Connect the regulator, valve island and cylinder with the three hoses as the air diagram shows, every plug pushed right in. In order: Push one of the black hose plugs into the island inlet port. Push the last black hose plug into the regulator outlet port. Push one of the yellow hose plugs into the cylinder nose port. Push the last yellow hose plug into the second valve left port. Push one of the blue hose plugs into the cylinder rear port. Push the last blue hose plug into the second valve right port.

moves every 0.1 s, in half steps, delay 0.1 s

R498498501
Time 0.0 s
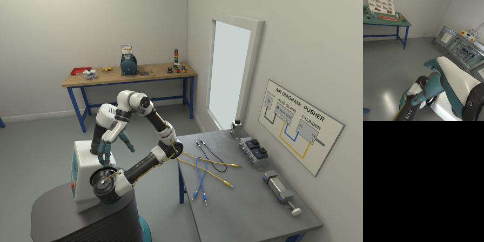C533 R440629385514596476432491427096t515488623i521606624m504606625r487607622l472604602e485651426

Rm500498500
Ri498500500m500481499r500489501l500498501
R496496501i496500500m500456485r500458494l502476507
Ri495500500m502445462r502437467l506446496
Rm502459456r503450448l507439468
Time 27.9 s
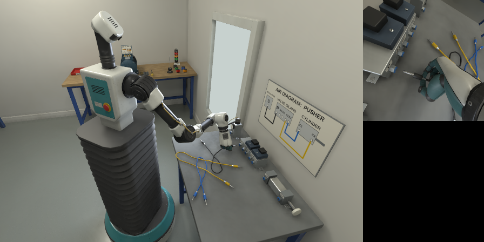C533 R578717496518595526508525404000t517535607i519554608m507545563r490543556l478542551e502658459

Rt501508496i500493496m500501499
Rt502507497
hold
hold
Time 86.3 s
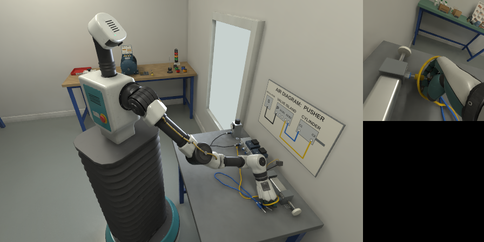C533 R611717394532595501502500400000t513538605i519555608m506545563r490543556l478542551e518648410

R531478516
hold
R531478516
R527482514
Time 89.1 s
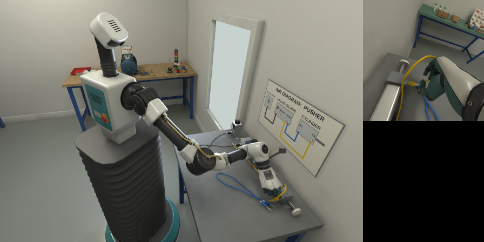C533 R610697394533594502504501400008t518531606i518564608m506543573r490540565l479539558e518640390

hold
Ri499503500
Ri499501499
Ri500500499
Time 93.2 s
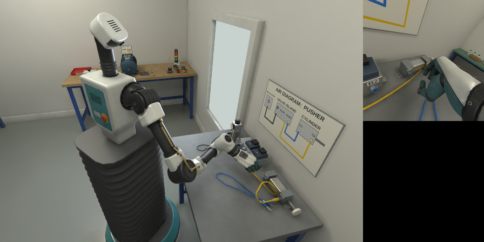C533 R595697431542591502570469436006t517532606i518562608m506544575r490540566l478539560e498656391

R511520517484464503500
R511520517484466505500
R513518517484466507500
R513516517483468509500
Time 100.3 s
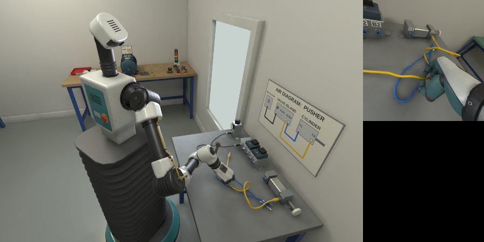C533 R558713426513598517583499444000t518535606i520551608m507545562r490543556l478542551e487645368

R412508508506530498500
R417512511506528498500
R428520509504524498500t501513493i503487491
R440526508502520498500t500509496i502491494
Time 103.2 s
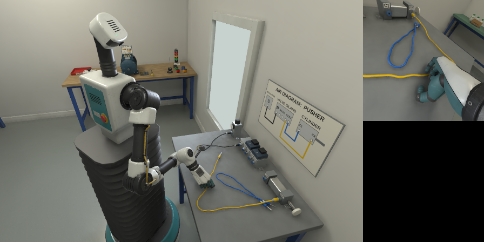C533 R534723428521596518563500423028t516517606i516577607m506544574r490541564l479539559e453661382

R508438526498494496500
R517440545497488490500t500505500i500494500
R529448570497484486500t501508500i500495500
R536458586497478486500t500504499i500497499m500500499r500500499l500500499
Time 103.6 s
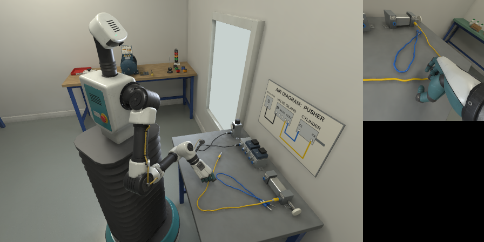C533 R536713432523596518566498425027t516518606i516575607m506544574r490540566l479539560e454661383

R540472596499476490500t500501500i500496500m500500501r500500501l501500500
R542486597502474494500t501505500i500496501r500500501
R544500595506474498500m500500501r500500501
R544510591510472499500t501503500i501496500
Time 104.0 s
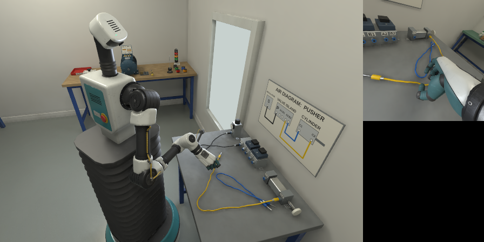C533 R544707449527594521577492436018t516524606i517569607m506544574r490540566l479539560e456668397

R539516584512474503500t500501500
R533518572512478505500t500501500i500497500
R526516556510482503500t500499499i500498499
R517512539508488501500t500505498i501493497m500500497r500500498l500500498
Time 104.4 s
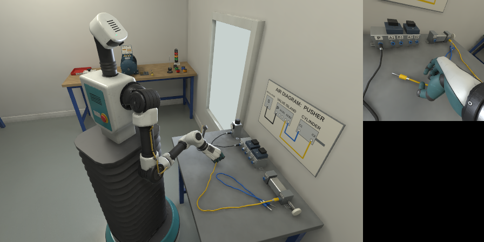C533 R552710466521592532587497450012t517528606i518566608m506544575r490540566l479539560e463671406

R507504522504494502500t500501499i500498499m500500499r500500499l500500499
R503500508t501506498i501494498m500500498r500500498l500500498
Rt500499501i499504502m500500502r500500501l500500501
hold
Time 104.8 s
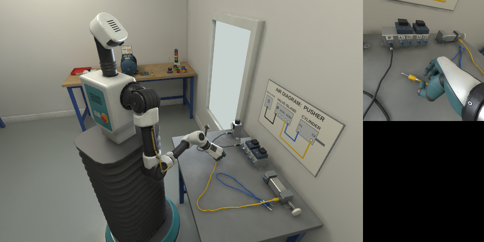C533 R555712472518591536589500455007t517531605i518561606m507544573r490540565l479539559e466671409

Rt500497502
R502506506500498500500
R509522513500496500500
R515536517500494500500
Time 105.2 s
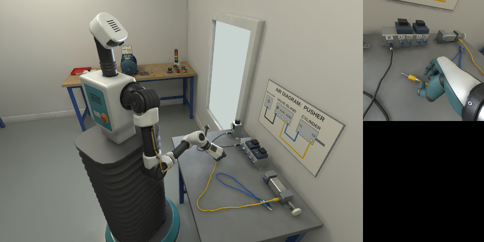C533 R555712472518591536590500455010t518529606i517565608m507544575r490540566l479539560e466671409

R515542517502494500500
R511540511
R506534508
R500522504
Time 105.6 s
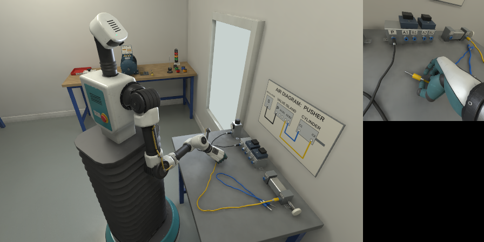C533 R558721475516591538591501459010t518529606i517565608m507544575r490540566l479539560e468672412

R498508502
hold
hold
Rt500505500i501495500
hold
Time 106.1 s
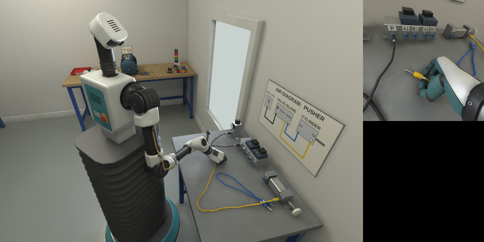C533 R558724475517591538591500459010t518529606i517565608m507544575r490540566l479539560e468672413

Ri501495500
Ri500495500
Rt500501500i500495500
Rt500497500i500495500
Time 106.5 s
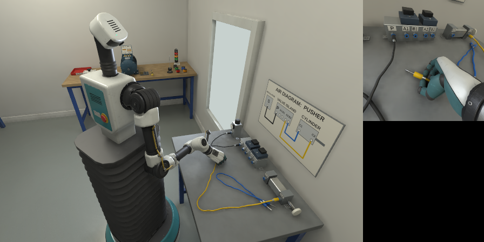C533 R558724475517591538591501459003t518534606i518559608m507544575r490540566l479539560e468672413

Rt500498500i500499500
Rt501504497i501496497m500500498r500500499l500500499
Rt501508496i502494496m500500497r500500497l501500497
Rt500507497i501494497m500500497
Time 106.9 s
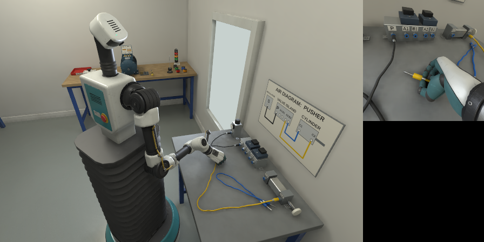C533 R558724475517591538591501459002t518533606i519556608m507544574r490540566l479539559e468672413

Rm500500497r500500497l501500497
Ri501493496m500500497r500500497l500500497
R500488502t501507497i502492496m500500497
R500472502t501508497m500500497r500500497l500500498
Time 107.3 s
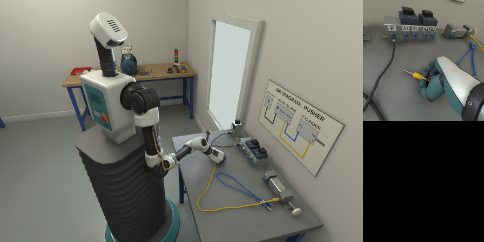C533 R558724475517591538591501459000t517534606i519555607m507544570r490540562l479539556e468672413

R500458500m500500497l500501498
R498450500m500500497r500501497l500501498
R498456500t501509496i500492496m500500497l500501498
Ri500492495m500500497r500501498
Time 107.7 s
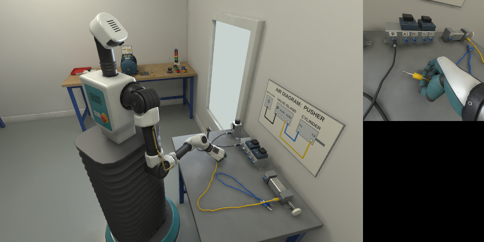C533 R558717475517591538591501459000t517535606i520555608m507544566r490540559l479540553e469672411

R498492502t501510495i501492495m500501498l500501499
R498498502500498500500i502491495m500501498r499501499
Rl500501499
R500496502t502510495r500501499
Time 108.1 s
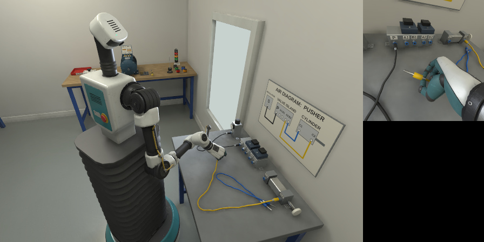C533 R558714475516591538591501459000t517535606i519554607m507545563r490541557l478541551e469672411

Rr500502499
Rt502511495i501490495
hold
R500496500498506500500t502511494i501490494
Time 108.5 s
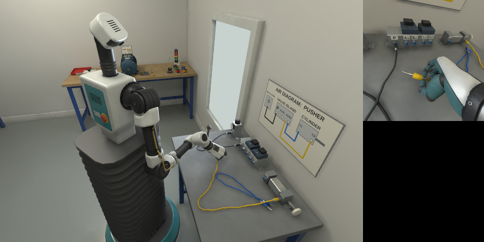C533 R558714475516591538591501459000t517535606i520554608m507545562r490543556l478542551e469672411

R504494496498514504500t502512494i502489494
R510492493499522508500i501489493
R513490489499528510500
R515490489497534510500t502513494
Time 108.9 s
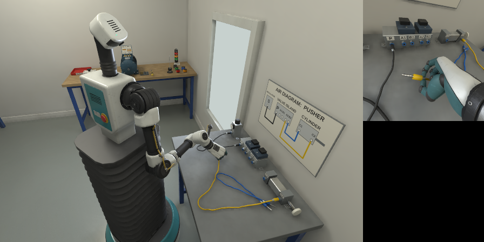C533 R559714474517592536588503452000t516536606i521554608m507545562r490543556l478542551e471672413

R513490487497536512500t503513493i501488493
R515490487499536512500t503514493i501488492
R515490487499536512500i502487492
R515494485499536512500
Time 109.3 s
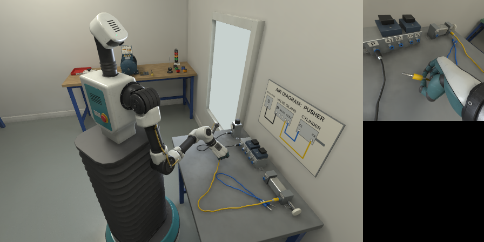C533 R562712471517593531573509433000t516536606i519554608m507545562r490543556l478542551e476672418

R515494485501536512500t503514492
R515496485501536512500
R515496487501536512500
R515498487501536512500
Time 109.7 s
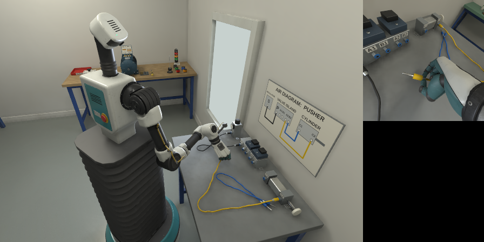C533 R566712468517595527553515417000t516536606i519554608m507545562r490543556l478542551e483670423

R517496485503538510500
R515498485505538510500
R515498485505536510500
R519500487505536512500
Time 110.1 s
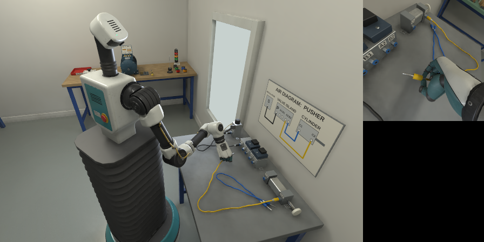C533 R569712465517595525529520406000t516536606i519554608m507545562r490543556l478542551e490668426

R527504488507536512500
R544512495506528508500
R559520506502518504500
R559518512
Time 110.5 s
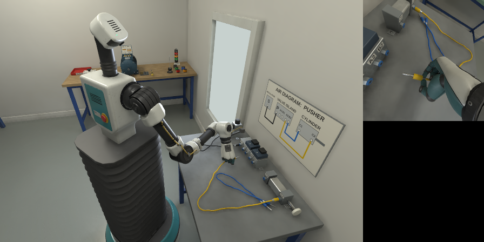C533 R575714462516595526505525403000t516536606i519554608m507545562r490543556l478542551e499664429

R551510515500502500500
R533502508
R512498503
R500496500
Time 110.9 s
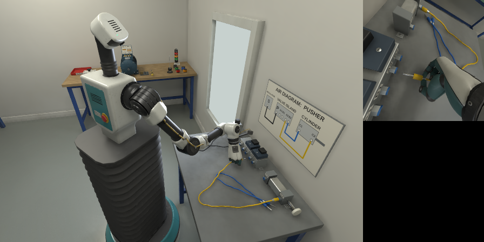C533 R586717464516595525502525403000t516536606i519554608m507545562r490543556l478542551e507659438

hold
hold
R504496500
R510496501500500498500
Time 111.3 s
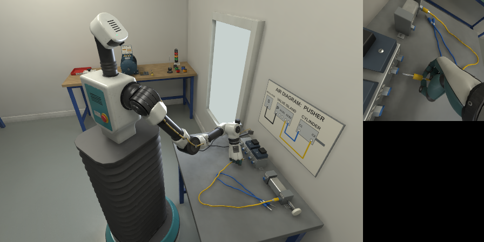C533 R586717464516595525502525403000t516536606i519554608m507545562r490543556l478542551e507658438

R512496501
R510496501
R508496501
R508496501
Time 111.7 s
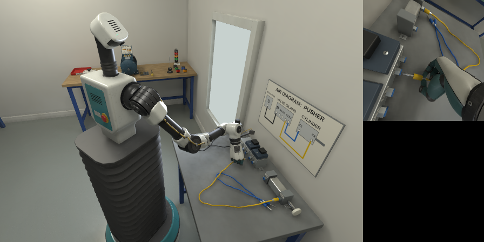C533 R588717465517595525502525403000t516536606i519554608m507545562r490543556l478542551e508657439

R506496504
R506494504
hold
R500496500
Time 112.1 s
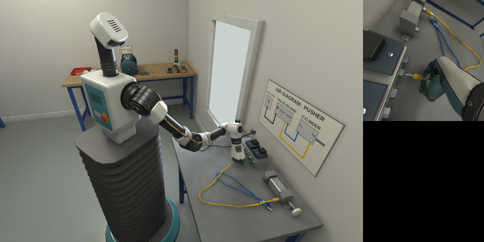C533 R590717465517595525502525403000t516536606i519554608m507545562r490543556l478542551e510656441

hold
hold
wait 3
R498494498
hold
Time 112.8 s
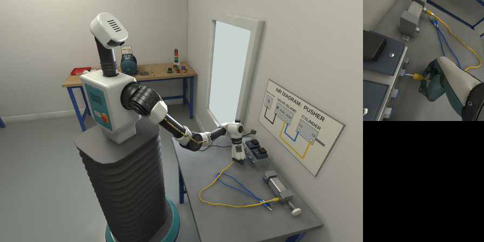C533 R591717465517595525502525403000t516536606i519554608m507545562r490543556l478542551e510656441

hold
R496496498
hold
hold
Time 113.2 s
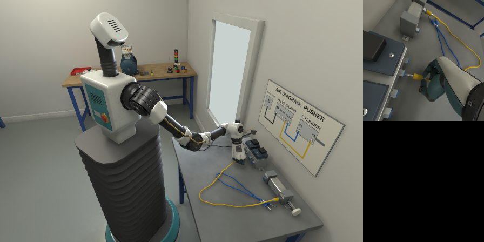C533 R591717465517595525502525403000t516536606i519554608m507545562r490543556l478542551e510656441

R502496500
R508494501t504519489i504483488
R512492503t504520488i504482487
R512492503
R514492505
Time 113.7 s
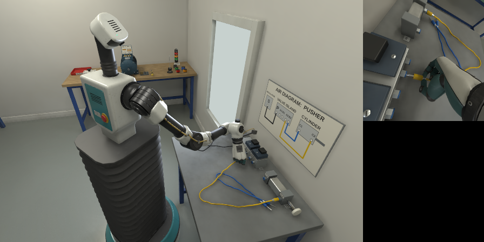C533 R592717465516595525502525403000t515537606i519554608m507545562r490543556l478542551e511655442

R518492505502500498500
R520492507
R520490505
R522486507
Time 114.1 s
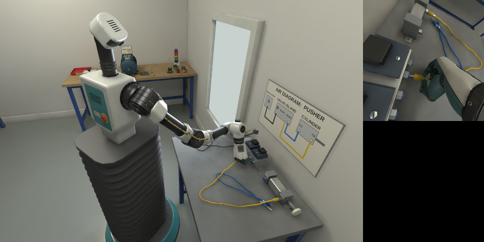C533 R594717465516595525501526403000t514537606i519554608m507545562r490543556l478542551e513653444

R527482508
R529482508
R533482510
R533482510
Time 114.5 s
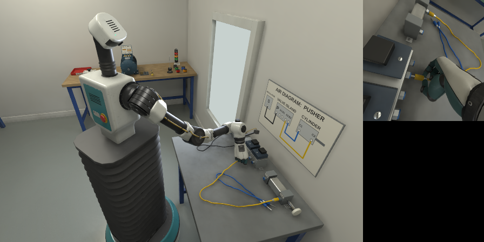C533 R594717466516596525501525403000t512538605i519555609m507545562r490543556l478542551e514651446

hold
R533482508
R533482508
R526482506t508519488i505480485
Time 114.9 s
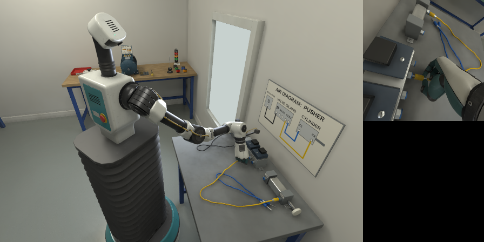C533 R596717466516595525501525403000t512538605i519555609m507545562r490543556l478542551e515649448

R522482505
R522486505
R522488505
R522490505
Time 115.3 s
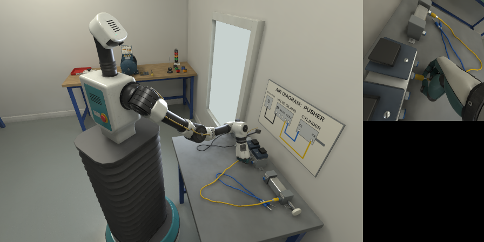C533 R597717467516595525501525403000t512538605i519555609m507545562r490543556l478542551e516648449

hold
R522490505
hold
hold
R514492501
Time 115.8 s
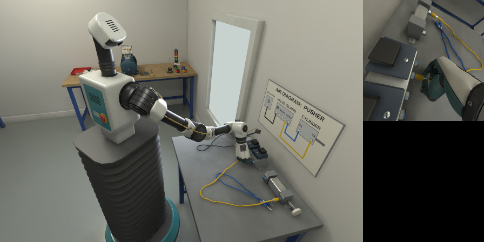C533 R597717467516595525501525403000t512538605i519555608m507545562r490543556l478542551e516647450

R508494499t508518489i505480486
R502494500t506513493i503487491m500500503r500499502l500499501
R500496500t505501499i500500497m500499506r500498506l501498505
R498494500t504492501i499509499m500499510r500496507l501498507
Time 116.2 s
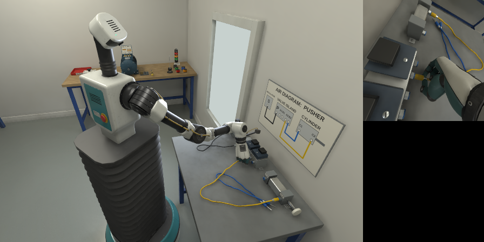C533 R597717467517595525501526403000t513538605i519555608m507545563r490543556l478541551e515649448

R496490498t505491502i499511500r500498507l501499506
R490472493498502498500t505491502i499510501m499500505r500499505
R477456479496504496500t502496501i499504501r500500502l500500502
R469452458491510489500t500499500i499500500m500500502r500500501
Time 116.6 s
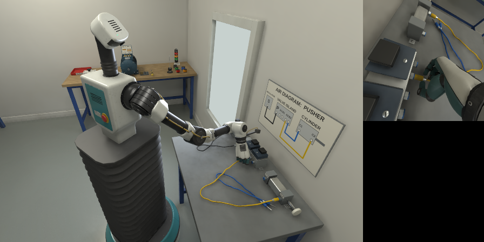C533 R597715466518595525501525403011t518529607i518565608m507544573r490540565l479539558e514651446

R468462436487516481500t499501500i500499500m500500501l500500501
R469476416485520479500i500499500
R472482404485522481500t500504500i501496500
R473488395489524489500t500505498i501495498m500500499
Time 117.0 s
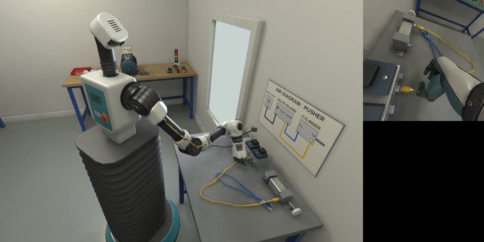C533 R591708454530594515494518402012t518528607i517566608m506543574r490540566l478539559e508658432

R473494394492524497500t500503500i500497500m500500501
R473504393492522505500t500505497i501494497m500500499r500500499l501500499
R473512393491522513500t500500501i500500501m500500501r500500501l501500500
R478516403491522517500t500504498i501494498m500500499r500501499l500500499
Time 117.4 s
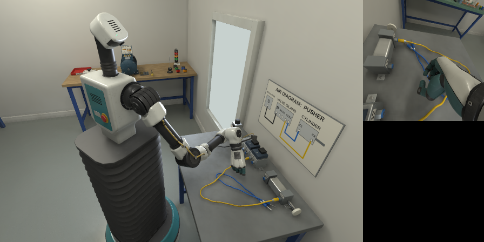C533 R586707433535594503479511403005t518533606i518561607m506543574r490540565l479539559e506659414

R481520415491520519500t500498501i499502501m500500501r500500501l500500501
R486518437493514518500
R489512457493510514500r500500501
R494504476
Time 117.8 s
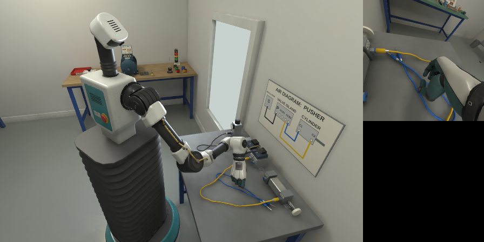C533 R581712415523597495466503406004t518533606i518560607m506543574r490540566l479539560e508656405

R495500492498502502500
hold
hold
hold
hold
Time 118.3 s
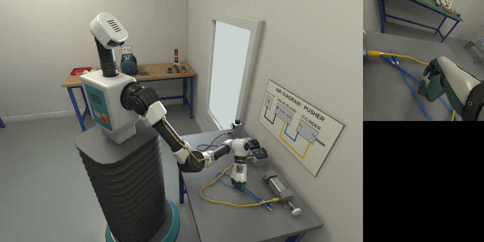C533 R580713412520598492464500407005t518532606i518561607m506543575r490540566l479539560e509655404

hold
R500498504
hold
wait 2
R505512492500504500500
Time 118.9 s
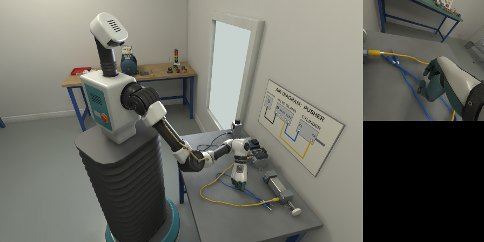C533 R581713412520598492464500407005t518532606i518561607m506543575r490540566l479539560e509655405

R515526485500508502500
R519538483500510502500
R517538487500510500500
R507534492
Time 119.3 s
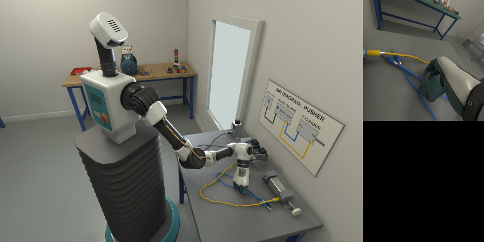C533 R584719410518598492459500409005t518532606i518561607m506543575r490540566l479539560e511655409

R502524496
R498510498
hold
hold
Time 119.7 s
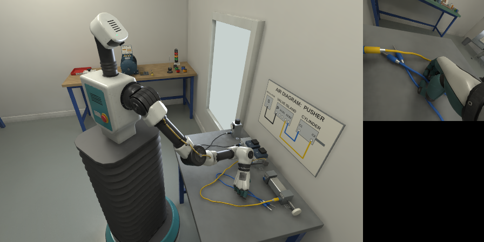C533 R585724409519598491457500410005t518532606i518561607m506543575r490540566l479539560e512655414

hold
Rt500505501i501496501
hold
Rt500504500i501495500
R496500498t500503499i500494499
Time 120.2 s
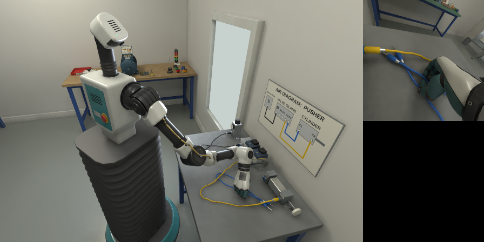C533 R585724409519598491457500410002t518534607i519559608m506543575r490540566l479539560e512655414

hold
Rt500498500i501495500
Ri501495500
Ri501495499
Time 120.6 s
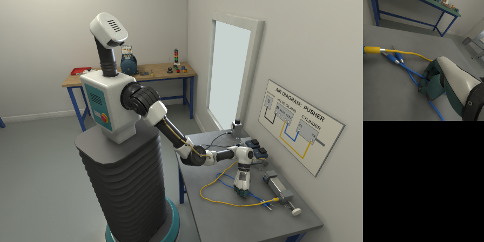C533 R585724409519598491457500410000t518535607i519554608m506543574r490540566l479539560e512655414

Ri500495498
Rt500504498m500500499r500500499
Rt500510496i501492495m500500497r500500497l500500498
Rt501515492i503488491
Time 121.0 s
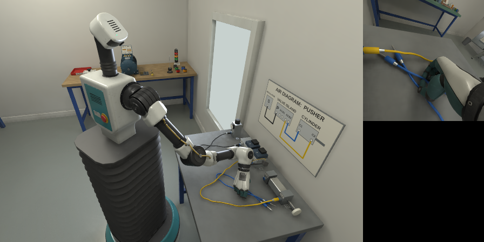C533 R584724408519598491457500410000t518533607i519552608m506543574r490540566l479539560e512655414

Rt501516491i502486490m500500497r500500497l501500497
Rt501515492m500500497r500500497
R492492503m500500497r500500497l501501497
R486480507500498500500m500500497r500500497
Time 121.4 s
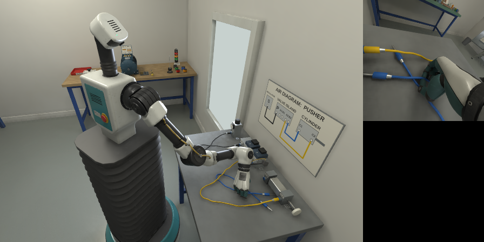C533 R585724409519598491457500410000t518535606i520551607m506543570r490540562l479539557e512655414

R475472514500492500500m500500497r500500497l500500498
R465466520500484500500m500500497l500500498
R457470521500478500500m500500497r500501497l500500498
R459474521500478500500m500500497l500501498
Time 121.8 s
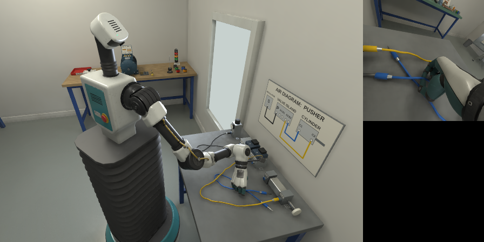C533 R580720411519598492462500407000t518535606i520551607m506543566r490540559l479540554e508657408

R471482516500484500500m500501498l500501498
R485490509m500501498r499501499
Rm500501499l500501499
Rr499501499
